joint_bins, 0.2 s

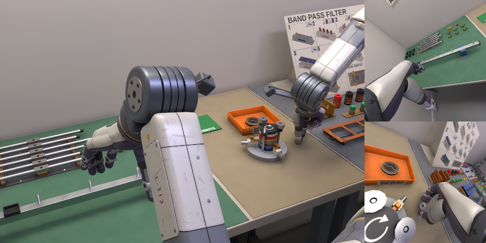R joints 112 28 -126 119 -101 93 -24, 467 -191 22, 1 0 -100, 37 -93 0, 29, tips 15 25 124, 24 69 125, 7 68 125, -10 40 66, -21 39 59. L joints 23 78 17 115 81 -97 22, 438 446 241, 0 0 -100, -100 0 0, 96, tips 15 12 123, 21 -106 124, 4 -106 125, -13 -107 122, -28 -104 102. Torso joints 629. Base. Camera -7 771 665, 61 -62 -50, -72 -70 -1

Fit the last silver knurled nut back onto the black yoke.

126 127 127 127 126 127 129 77 128 128 128 128 128 128 128 128 128 128 128 128 128 128 128 128 128 128 128 128 128 128 255 128 128 128 128 128 128 128 128 128 128 128 128 128 128 128 128 128 128 128
